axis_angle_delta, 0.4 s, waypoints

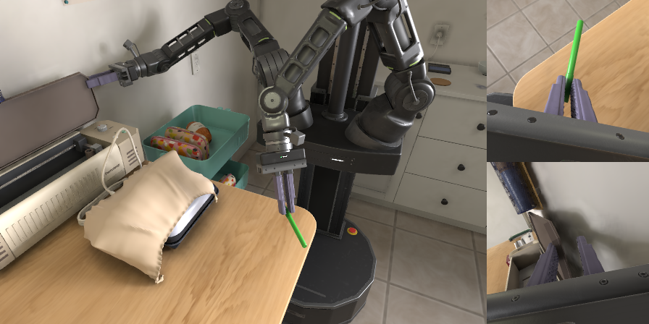R 347 -722 244, 93 -38 -5, -38 -92 -12, 31. L 451 -11 76, 38 33 -87, 65 -76 0, 11. Camera 1019 138 620, -74 -35 -57, -43 91 0

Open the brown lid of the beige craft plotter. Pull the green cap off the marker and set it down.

right position: -4.5 1.3 0.2; rotation: -0.74 -0.16 -0.65 1.8; gripper: 3.0
left position: 0.0 0.0 0.0; gripper: 0.0
